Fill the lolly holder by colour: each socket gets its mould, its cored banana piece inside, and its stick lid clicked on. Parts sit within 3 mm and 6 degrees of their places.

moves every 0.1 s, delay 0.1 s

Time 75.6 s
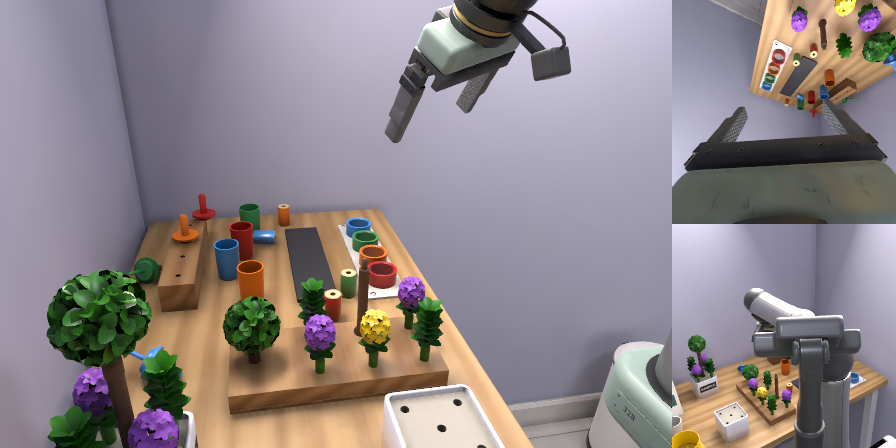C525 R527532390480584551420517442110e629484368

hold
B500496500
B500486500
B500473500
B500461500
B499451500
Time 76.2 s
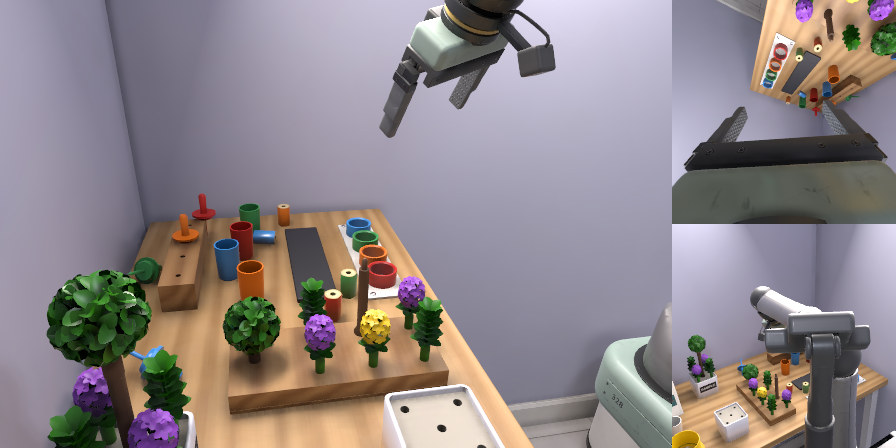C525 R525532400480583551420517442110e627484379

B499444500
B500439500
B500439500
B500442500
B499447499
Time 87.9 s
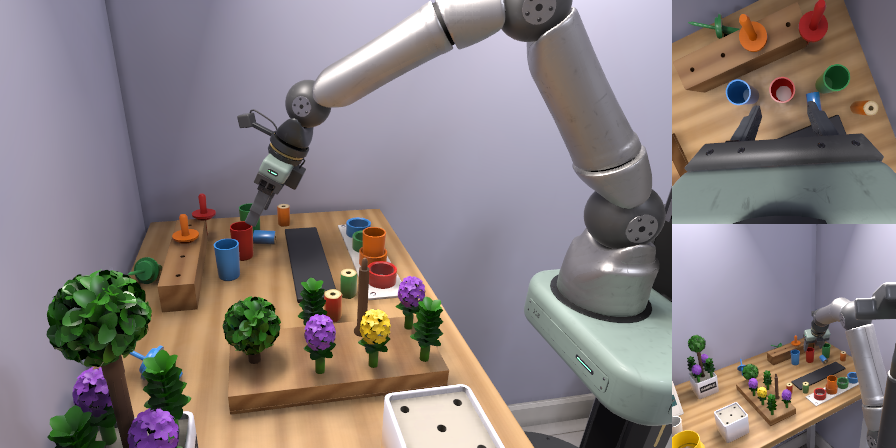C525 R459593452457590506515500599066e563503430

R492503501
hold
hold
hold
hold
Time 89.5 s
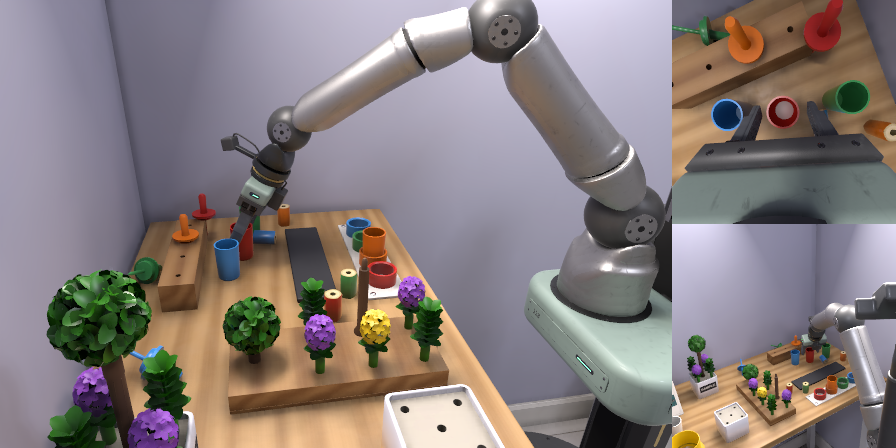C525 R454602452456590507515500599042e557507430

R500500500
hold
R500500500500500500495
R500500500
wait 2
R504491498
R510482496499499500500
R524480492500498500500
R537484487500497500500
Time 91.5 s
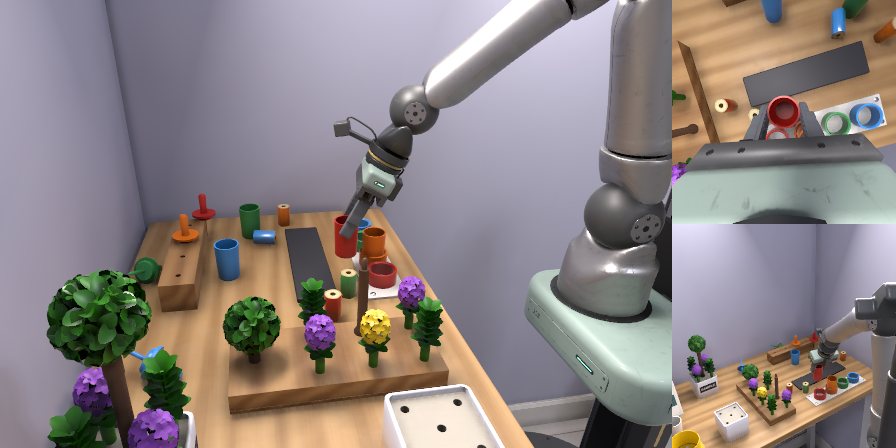C525 R511590431456590501502500600042e610484428

R528503490
R517504493500499500500
R507503496
R502501499
hold
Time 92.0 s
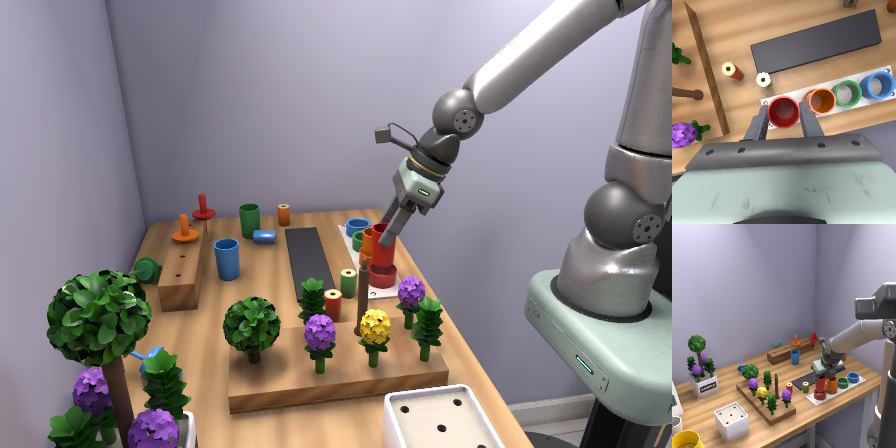C525 R520591428456590501501500600042e618484429

hold
R499509500
R499519500
R500521501
R501518501
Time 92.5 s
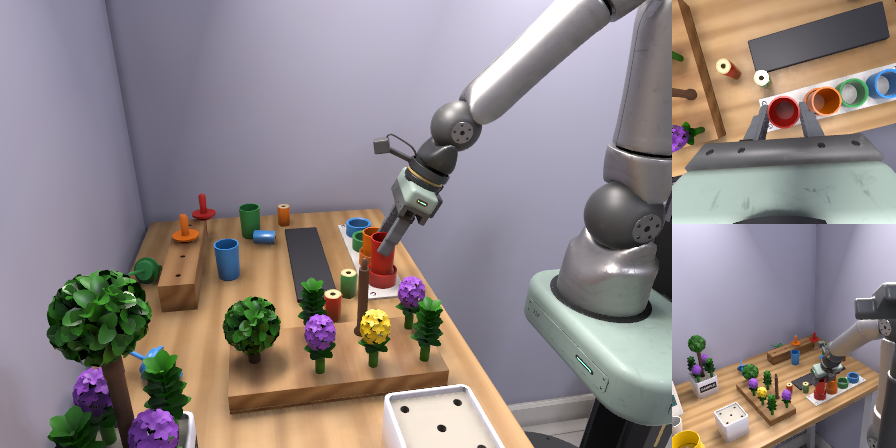C525 R519598428456590501501500600042e612484428

R500511500
R500505500500500500510
R500501500500499500509
hold
hold
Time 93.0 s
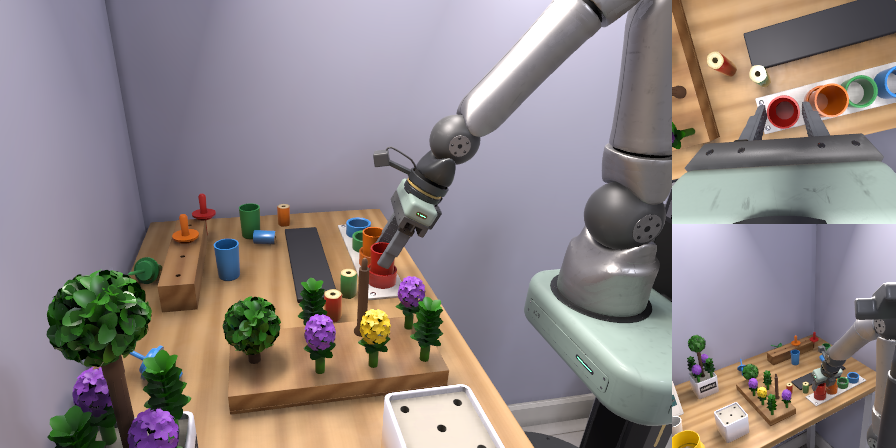C525 R519601428456590500500500600051e610484428

hold
hold
R500490500
R500481500
R497481499
R491487499
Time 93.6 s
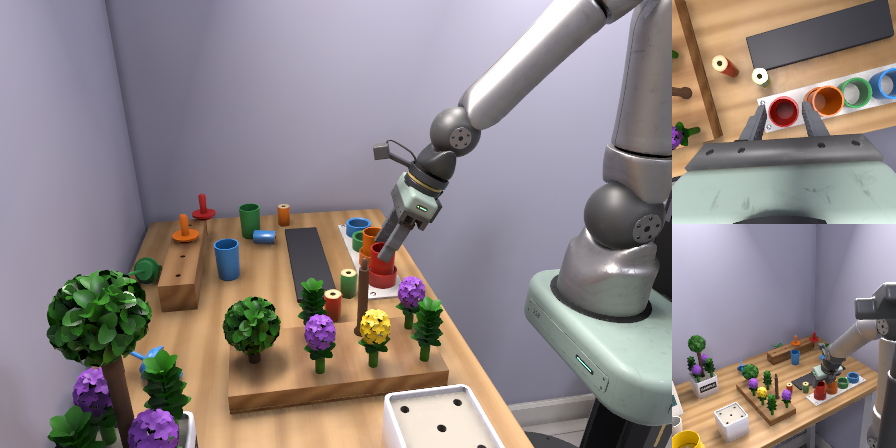C525 R519596428456590500500500600051e614484428

R477491500500501500500
R463494502500501500515
R455497504
R452498505500501500500
R451499505
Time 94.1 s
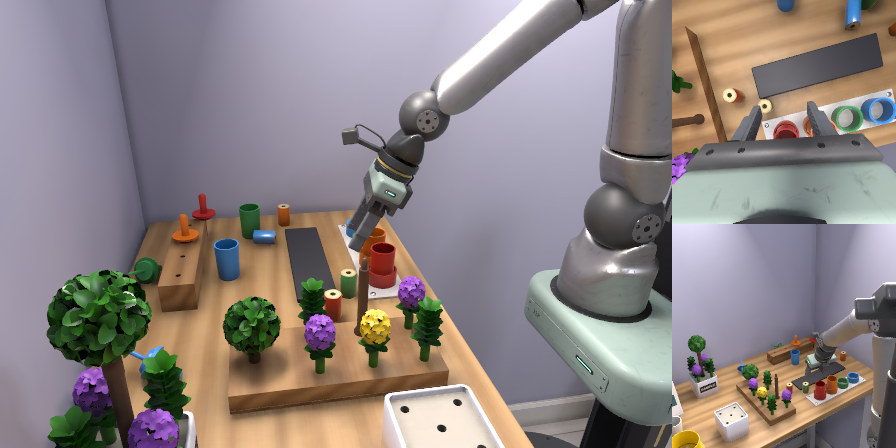C525 R502592429456590501501500600066e598486426

R450500504
R451499504
R451500505500501501500
R451500505
R451500504500501500500
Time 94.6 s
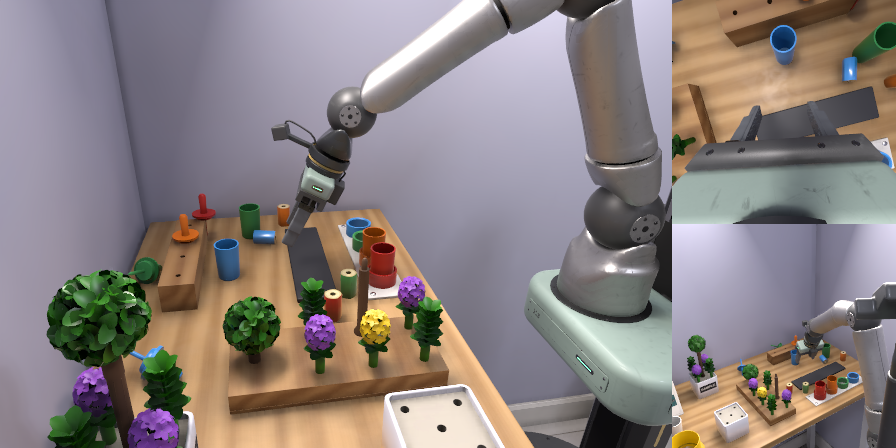C525 R474592432456590501502500600066e576495425

R455502504
R461503503
R472504502
R482505502
R491503501
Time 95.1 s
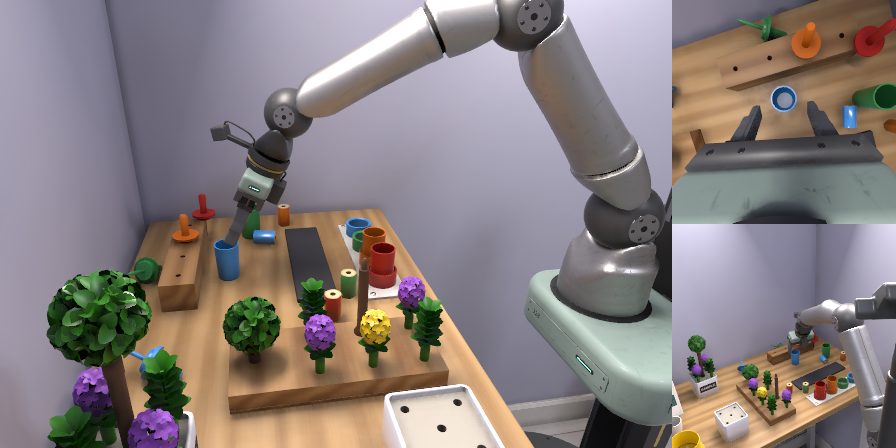C525 R453593434457590502503500600066e561504425

hold
R501500500
hold
hold
hold
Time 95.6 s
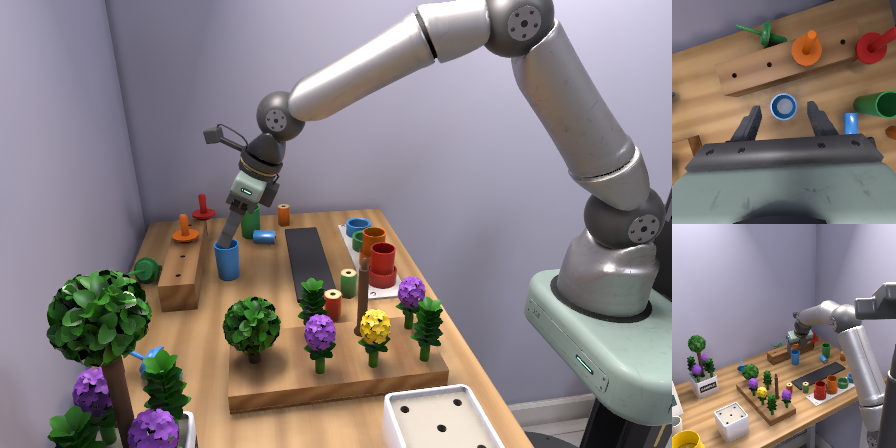C525 R452594434456590502503500600066e561505425

R498510500
R496519500
R496521500
R497515500
R499509500
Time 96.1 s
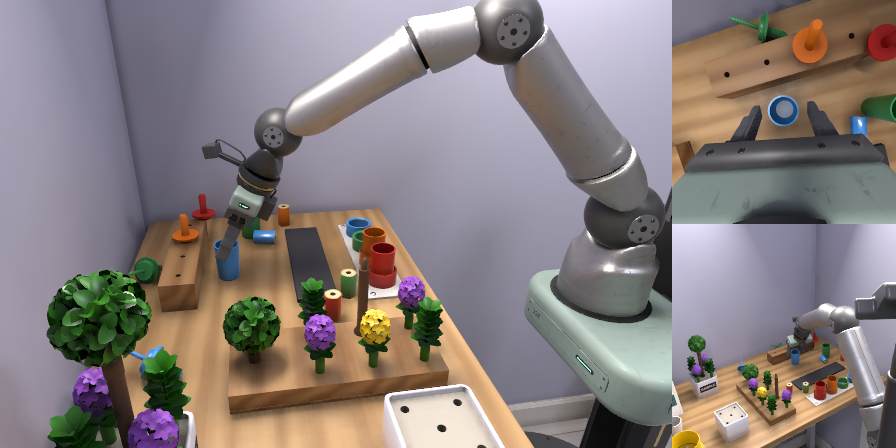C525 R451602434456590502503500600066e557508426

hold
hold
R500500500500500501472
R500500500
hold
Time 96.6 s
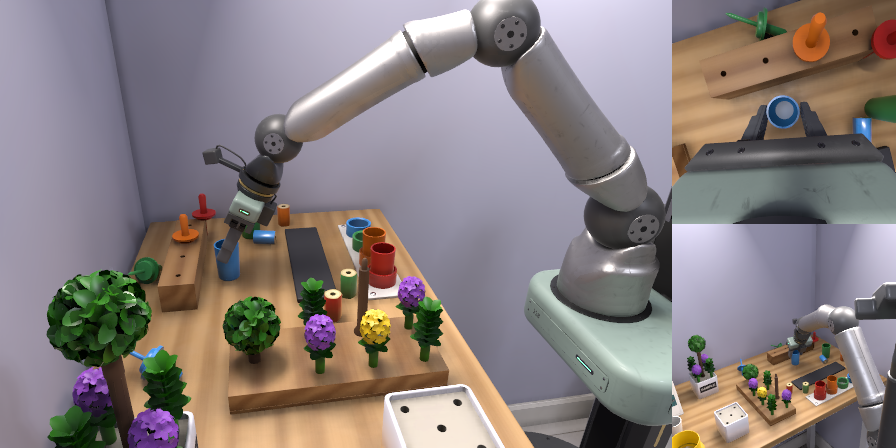C525 R451602434456590502503500600042e557508426

hold
hold
R500500500500500500495
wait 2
R504490502500501499500
R510481507500502499500
R523480516500504500500
R535485525500507500500
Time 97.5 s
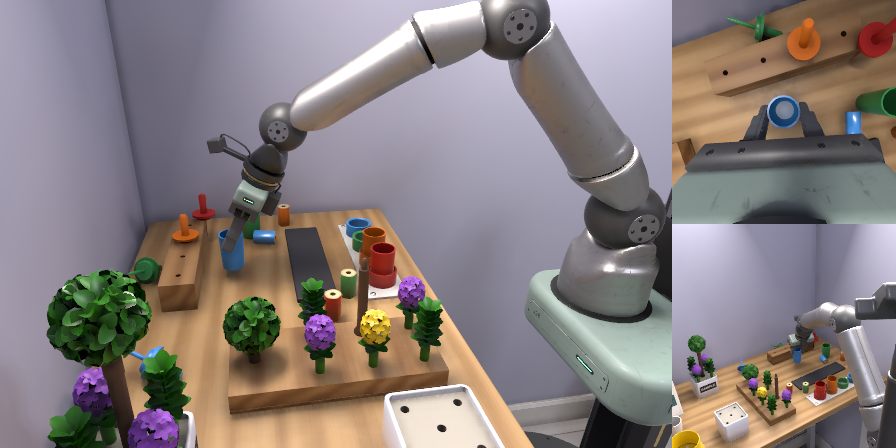C525 R456596437456590503507500600042e562503426

R541489528500508500500
R543493529500507499500
R544495530500508499500
R544495531500508499500
R543496530500508499500
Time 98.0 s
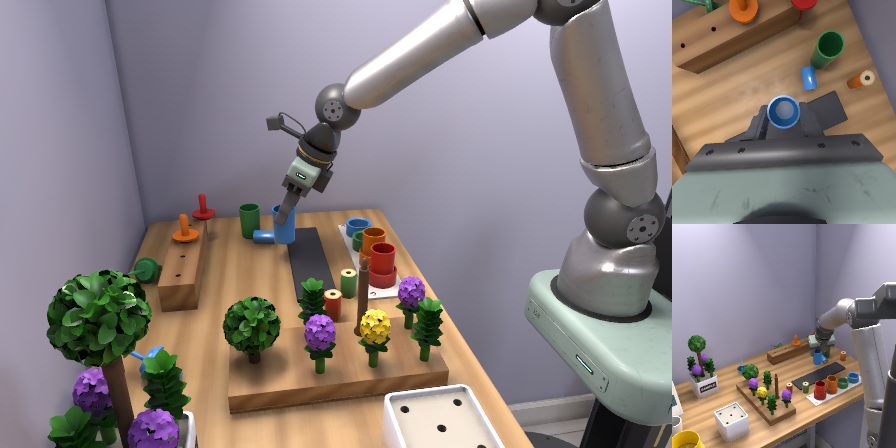C525 R480592454457590510521500598042e580493429

R543496530500508500500
R544496530500508500500
R543496530500508500500
R540498528500507500500
R536500525500506500500
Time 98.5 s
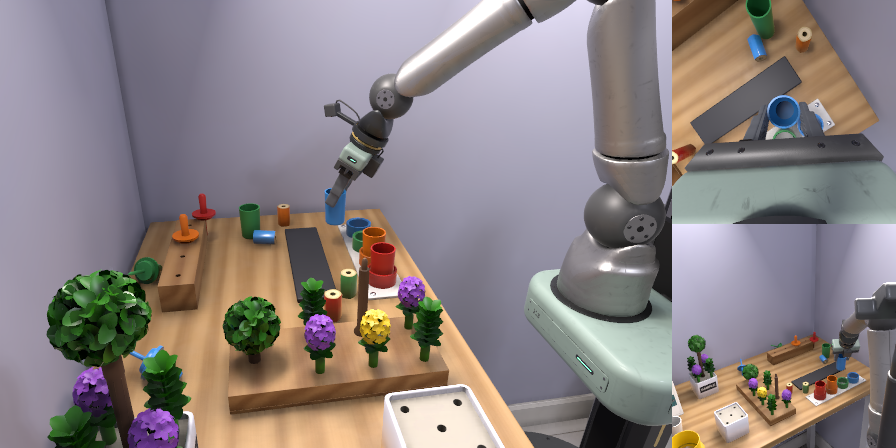C525 R503590470458590515536500593042e597487432

R527503519500505500500
R516505511500503500500
R507504505
R502501502
hold
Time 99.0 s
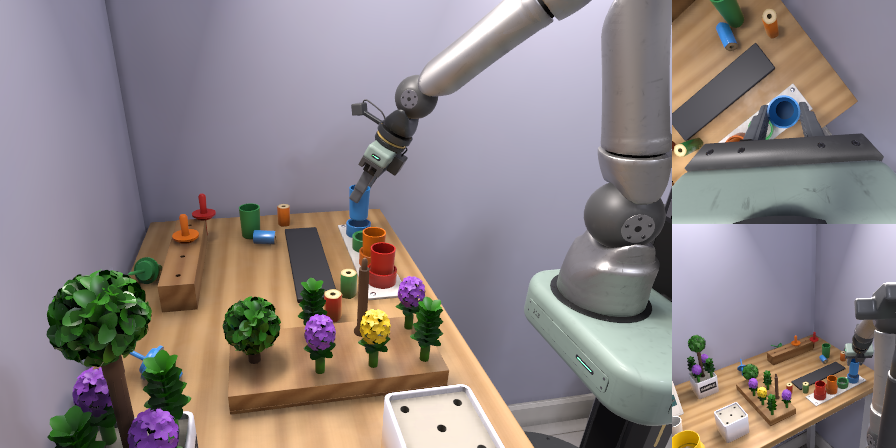C525 R512591476459590517540500592042e601486433

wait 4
R500500499
hold
hold
hold
R500509500
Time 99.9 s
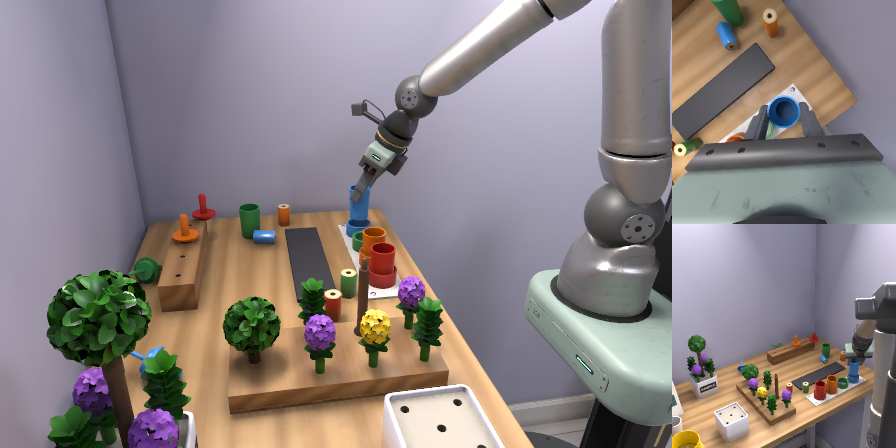C525 R512592476459589517540500592042e601486433

R500519500
R500521500
R500517500
R500511500
R500505500501500500510
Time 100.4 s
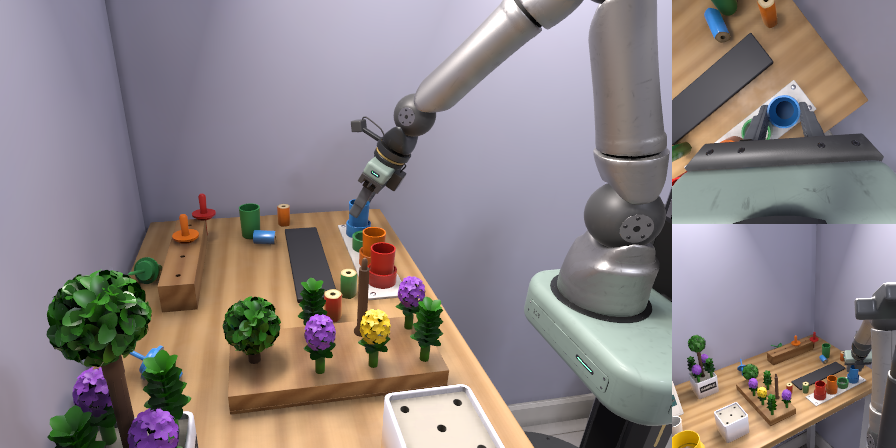C525 R512601476459590518540500592043e595487434

R500502500500501500509
hold
R500500500500500500500
hold
hold
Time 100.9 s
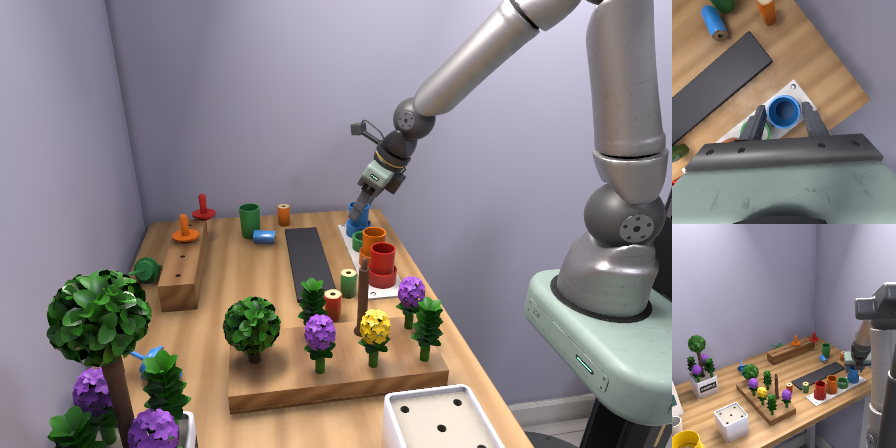C525 R512601476459590518541500591052e595487434

hold
R500489500
R499479500
R495477500
R487480500500499500515
R473485499500498499500
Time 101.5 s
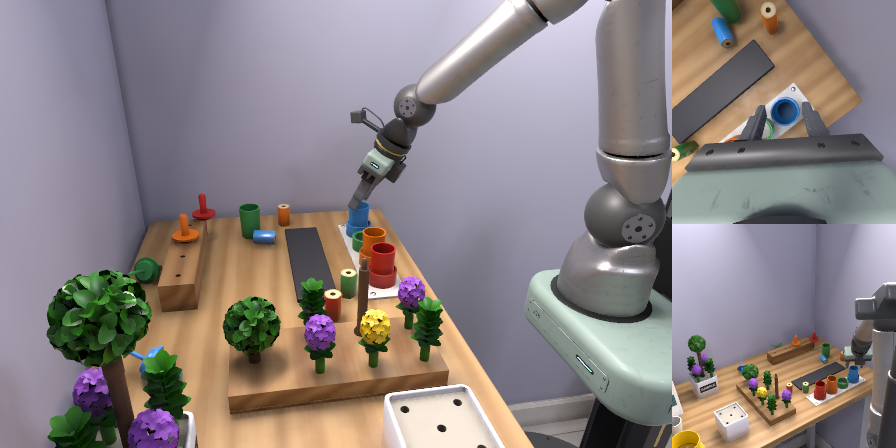C525 R509592476459589518540500592065e599486433

R460491499500497500500
R453497499500496500500
R453500499500496500500
R452502499500497500500
R453503499500497501500
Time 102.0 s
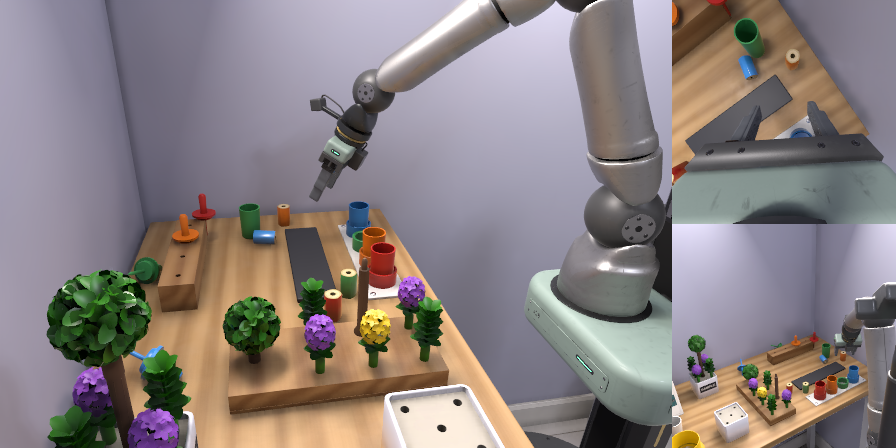C525 R487590475459590515535500594067e580493434

R453503499500497501500
R453503499500497500500
R457504499500496500500
R464505499500497501500
R474506500
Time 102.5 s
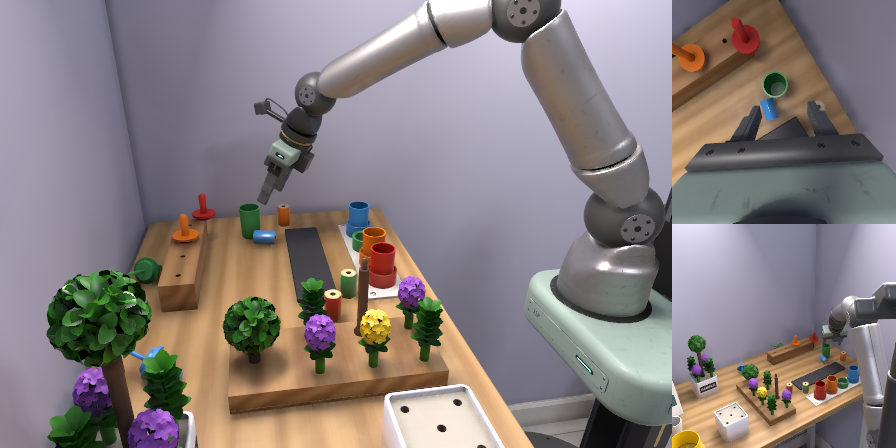C525 R462592474458590512529500596067e562504437

R484506500501499501500
R493504500
R498501500
hold
hold
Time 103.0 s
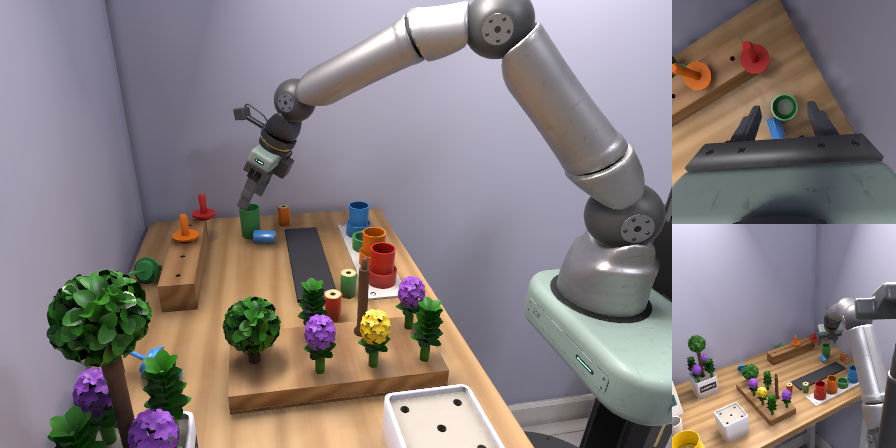C525 R456594474457589513528500596067e559507437

hold
hold
R501500501
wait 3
R498510500e494505498
R497519500e490508499
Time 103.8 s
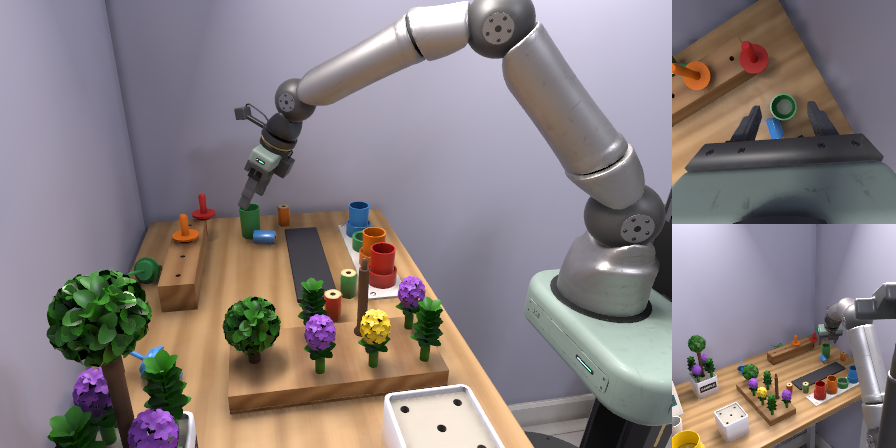C525 R456595475457589513528500596067e558507437

R496521500
R497515501
R498509500
hold
hold
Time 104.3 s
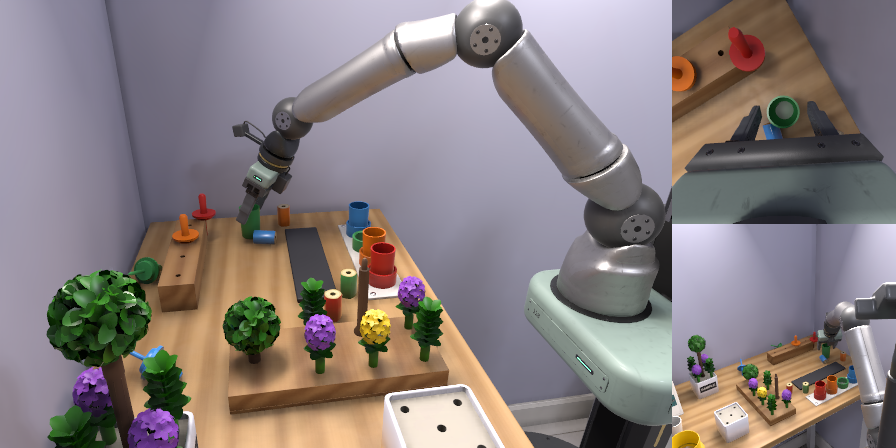C525 R454602475457589513528500596067e555510438

R500500500500500500472
hold
hold
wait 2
R500499500500500500496
hold
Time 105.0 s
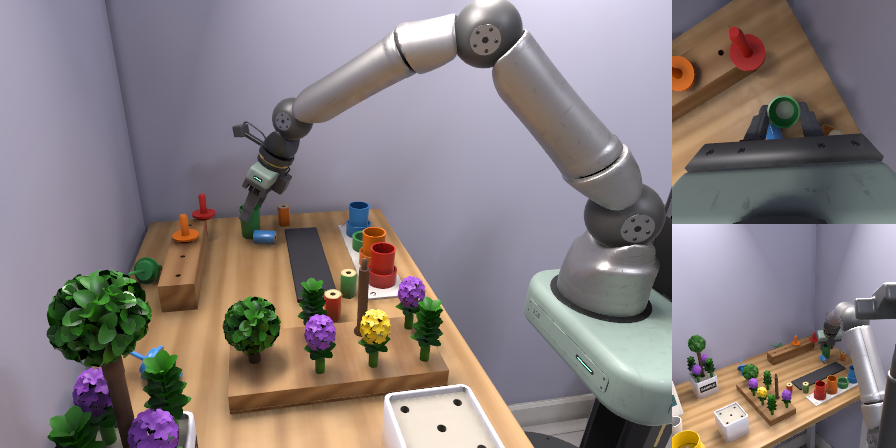C525 R454602475457589513528500596042e555510438

hold
hold
R500491503
R501481506
R506470508500501500500
R513464508500502499500
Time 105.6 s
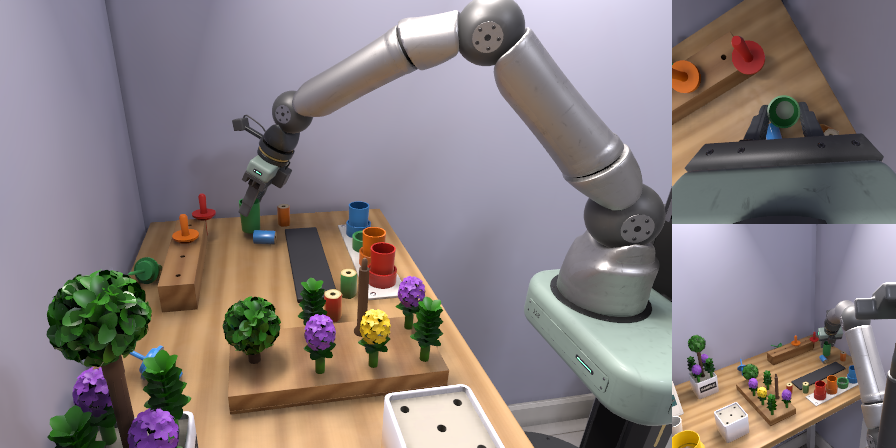C525 R455596477457589513528500596042e558507438

R526465502500504499500
R537474495500506500500
R543483489500506500500
R546491486500506499500
R547495484499506499500
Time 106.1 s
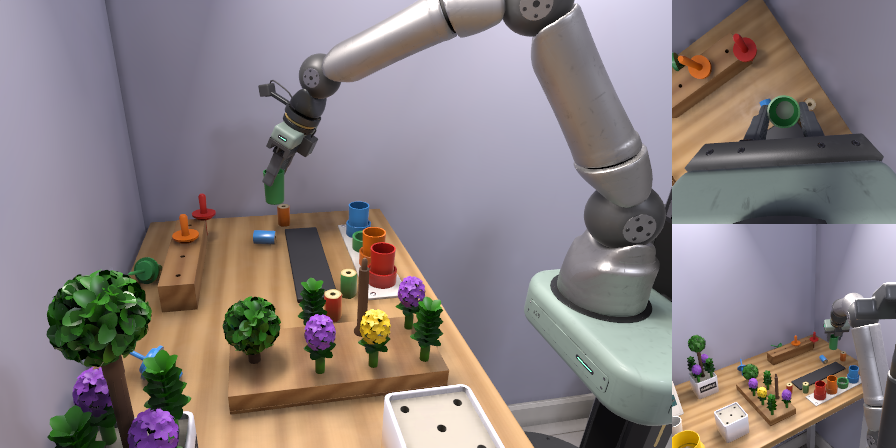C525 R475582474459590517537500593042e577494432

R547496483499506500500
R547496483500506500500
R546497483500506499500
R546502484500506499500
R545507485500506500500
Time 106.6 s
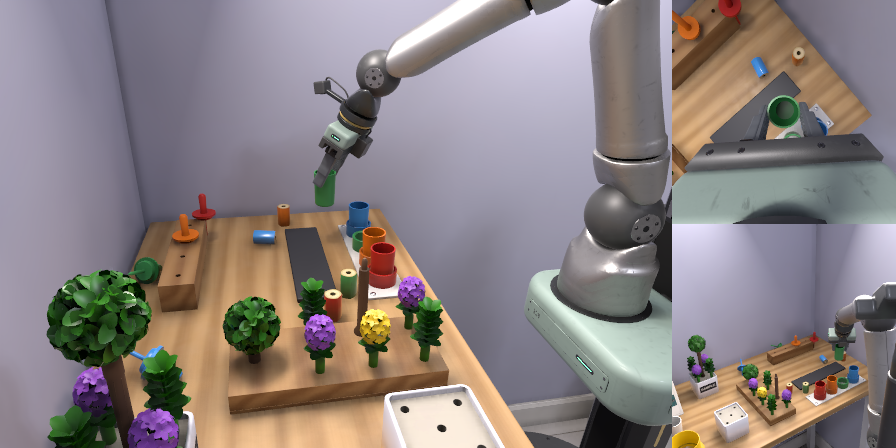C525 R502580465461590521548500588042e601486428

R537516486500505500500
R527523490500503500500
R515523494500502499500
R507517498
R501509500
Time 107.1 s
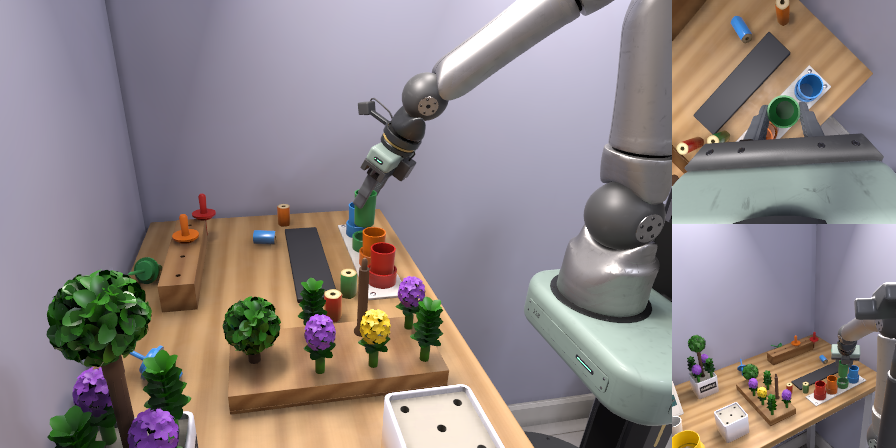C525 R514590460462590524553500585042e608485429

hold
R500500500
hold
R500501500
R499509500
R499519500
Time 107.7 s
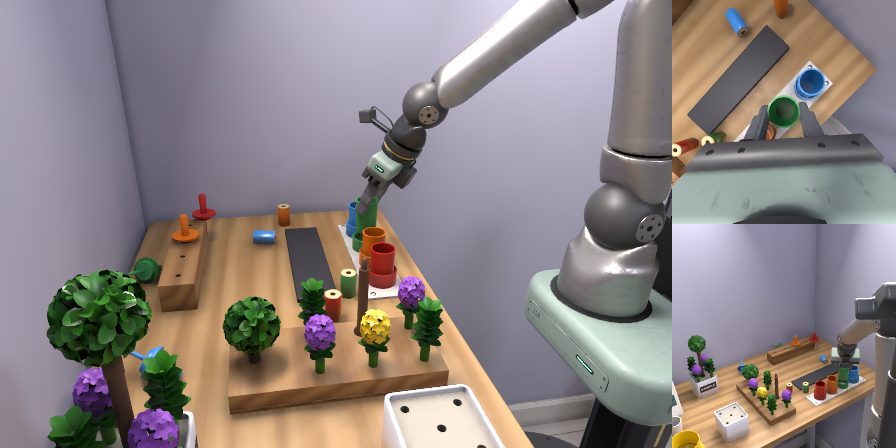C525 R514593460462590523553500585042e606485429

R500521500
R501518500
R500511500
R500505500500500500510
R500501500500500501509
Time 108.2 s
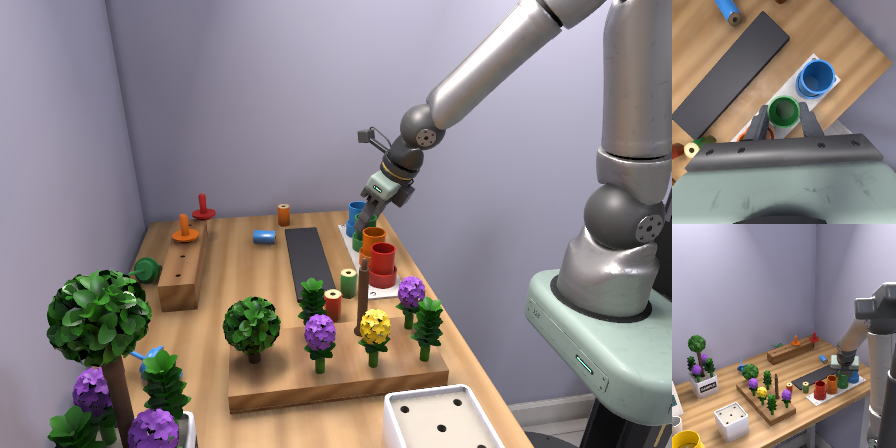C525 R514601460462590524553500585046e600486427

hold
hold
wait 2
R500490500
R499480500
R495477500500498500500
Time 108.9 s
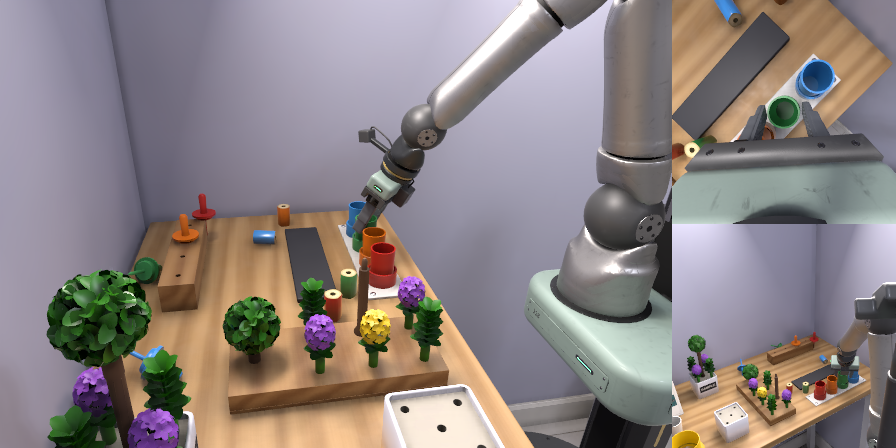C525 R514598460462589524553500585051e603485428

R487482502500495500497
R472490504500491501500
R459498505500488501500
R452505507500486502500
R451509507501485503500
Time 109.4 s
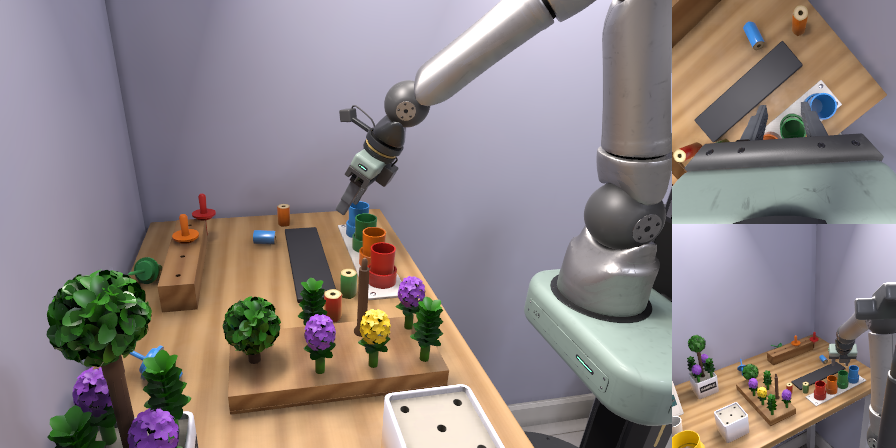C525 R500592462458589517539501592048e593488429

R452511507501485503500
R453513506501486503500
R457515506501488503500
R463516504501489503500
R475514503501493503500
